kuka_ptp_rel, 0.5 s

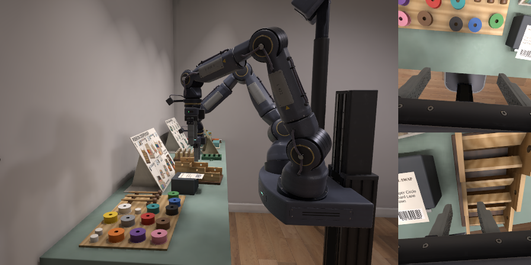R joints -1 30 -17 99 -16 48 3, 464 -310 133, 0 0 -100, -10 -100 0, 40. L joints -34 29 -5 88 -16 74 35, 443 48 291, 0 0 -100, 0 -100 0, 110. Torso joints 541. Base. Camera 325 1040 444, 9 -99 -13, -100 -9 0

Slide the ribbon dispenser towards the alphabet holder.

R: PTP_REL {A1 1.03, A2 2.29, A3 0.03, A4 0.24, A5 0.12, A6 -2.71, A7 -0.18}
